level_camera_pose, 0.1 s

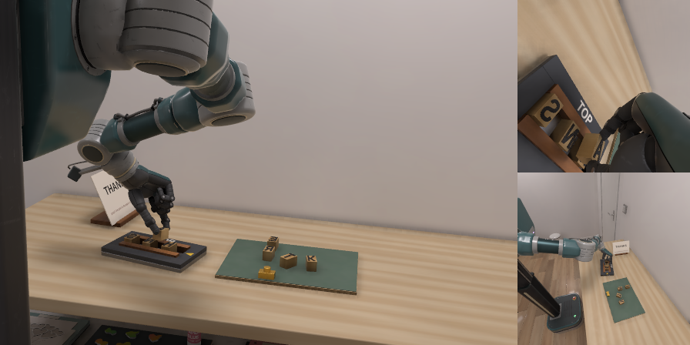R -187 447 1227, 45 84 -31, 38 14 91, 15, tips 15 26 125, 15 68 125, 7 45 63, -10 42 56, -22 42 51. Base. Camera 1363, 1 25 97, 100 -5 0
R453612557545584469538514591015t500500500i500500500m500500500r500500500l500500500 B500500500

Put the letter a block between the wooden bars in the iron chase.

R453612557545584469538513591001t501512497i501487497r500500501
